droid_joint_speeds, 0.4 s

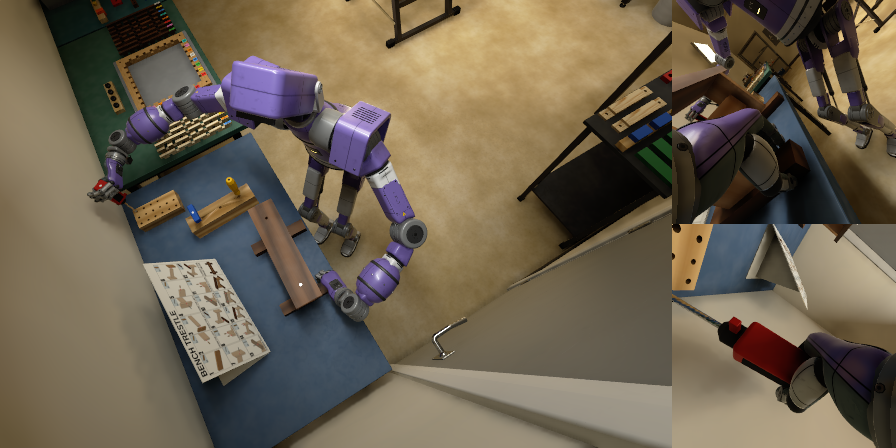R joints 35 67 -7 56 -16 51 -9, 562 -585 1050, 97 -26 -1, 26 97 2, 1, tips 14 38 121, 21 58 123, 4 49 123, -12 51 121. L joints 48 50 -35 80 105 -89 -116, 399 250 822, 9 -28 -96, 50 84 -20, 38, tips 13 -20 124, 20 -73 125, 2 -74 125, -15 -75 121. Torso joints 464. Base. Camera 578 470 2111, -29 -23 -93, -49 87 -6

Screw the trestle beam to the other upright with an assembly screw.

[-0.01, 0.00, 0.01, 0.01, 0.01, -0.01, 0.00, 1.00, 0.001, -0.003, 0.000, 0.000, 0.000, 0.000, 0.000, 0.000, 0.000, 0.000, 0.000, 0.000, 0.00, 0.00, 0.00, 0.00, 0.00, 0.00, 0.00, 0.76, 0.000, 0.000, 0.000, 0.000, 0.000, 0.000, 0.000, 0.000, 0.000, 0.000, 0.000, 0.000, 0.000, 0.000, 0.000, 0.000]
